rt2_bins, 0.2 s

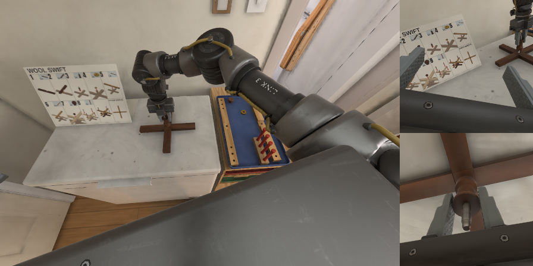R 587 2 941, 0 0 -100, -25 -97 0, 33. L 410 481 1144, 77 -63 -8, -61 -68 -41, 110. Base. Head -19 57. Camera 116 -20 1485, 52 -18 -84, -32 -95 0

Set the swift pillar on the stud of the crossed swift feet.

0 128 130 127 128 128 128 254 128 128 128 128 128 128 0 128 128 128 128 128
